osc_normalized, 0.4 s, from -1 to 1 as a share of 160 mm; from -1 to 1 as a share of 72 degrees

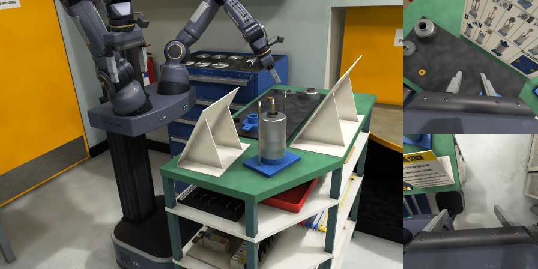R 343 -401 1217, 0 0 -100, 0 -100 0, 110. L 533 272 1032, 38 23 -89, 48 -87 -1, 42. Base. Camera 1067 -1106 1453, -52 75 -42, 84 54 -7

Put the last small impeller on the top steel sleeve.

[0.000, 0.000, 0.000, 0.000, 0.000, 0.000, -1.00, -0.101, 0.581, -0.079, 0.062, -0.070, 0.114, 0.23, 0.000, 0.000, 0.000]
